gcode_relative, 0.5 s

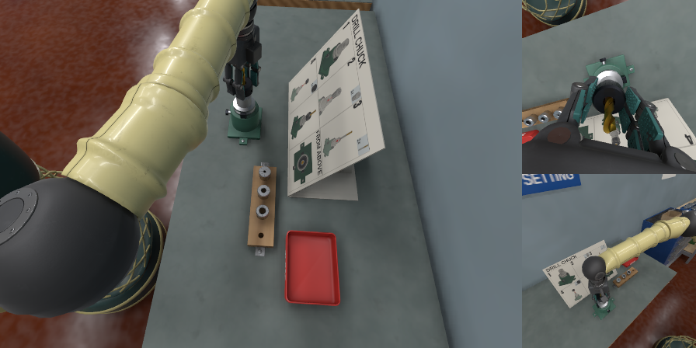R 764 157 166, 1 0 -100, 70 71 1, 47. Camera 729 -357 668, 8 44 -89, 99 -15 1

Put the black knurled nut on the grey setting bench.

G91 G1 X-0.5 Y0.0 Z2.9 A0.0 B0.0 C-9.8 S38.3
